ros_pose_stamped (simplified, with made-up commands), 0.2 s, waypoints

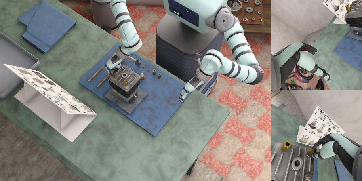R 639 -41 243, 2 -1 -100, 87 -50 2, 0, tips 6 30 105, 19 49 106, 6 37 58. L 539 307 286, 0 0 -100, -98 18 0, 81, tips 13 7 104, 17 -86 105, 3 -86 105. Base. Camera 1276 623 1719, -37 -31 -87, -62 79 -2
right_pose: {position: {x: 0.6395, y: -0.0413, z: 0.2427}, orientation: {x: 0.866, y: 0.500, z: 0.005, w: 0.011}}
right_gripper: {position: 0.0001}
right_thumb: {thumb_x: 0.0064, thumb_y: 0.0304, thumb_z: 0.1049}
right_index: {index_x: 0.0188, index_y: 0.0489, index_z: 0.1059}
right_middle: {middle_x: 0.0058, middle_y: 0.0374, middle_z: 0.0580}
left_pose: {position: {x: 0.5394, y: 0.3071, z: 0.2859}, orientation: {x: 0.640, y: -0.768, z: 0.000, w: 0.001}}
left_gripper: {position: 0.0806}
left_thumb: {thumb_x: 0.0126, thumb_y: 0.0072, thumb_z: 0.1043}
left_index: {index_x: 0.0174, index_y: -0.0862, index_z: 0.1049}
left_middle: {middle_x: 0.0033, middle_y: -0.0860, middle_z: 0.1050}
base: {forward: 0.0000, left: 0.0000, turn_left: 0.000}

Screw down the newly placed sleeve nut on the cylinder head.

right_pose: {position: {x: 0.6393, y: -0.0413, z: 0.2424}, orientation: {x: 0.866, y: 0.500, z: 0.005, w: 0.011}}
right_gripper: {position: 0.0000}
right_thumb: {thumb_x: 0.0134, thumb_y: 0.0384, thumb_z: 0.1029}
right_index: {index_x: 0.0174, index_y: 0.0407, index_z: 0.1028}
right_middle: {middle_x: 0.0058, middle_y: 0.0374, middle_z: 0.0573}
left_pose: {position: {x: 0.5396, y: 0.3073, z: 0.2857}, orientation: {x: 0.640, y: -0.768, z: 0.000, w: 0.001}}
left_gripper: {position: 0.0802}
left_thumb: {thumb_x: 0.0127, thumb_y: 0.0076, thumb_z: 0.1042}
left_index: {index_x: 0.0174, index_y: -0.0862, index_z: 0.1047}
left_middle: {middle_x: 0.0032, middle_y: -0.0858, middle_z: 0.1050}
